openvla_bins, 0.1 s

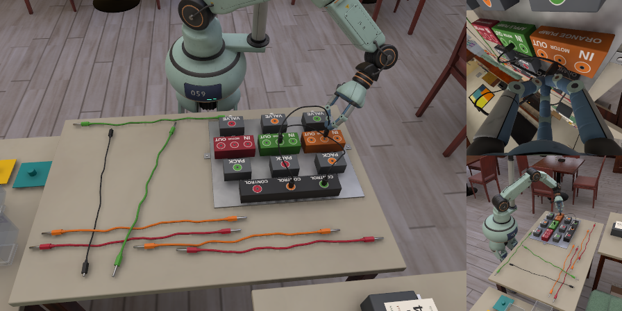R 309 -99 1103, -55 80 22, 80 59 -15, 0, tips 0 -5 147, 7 4 146, -5 6 147. Base. Camera 884, 1 -65 -76

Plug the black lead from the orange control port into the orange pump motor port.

128 128 128 128 128 128 0 128 128 128 128 128 128 128 128 128 128 128 128
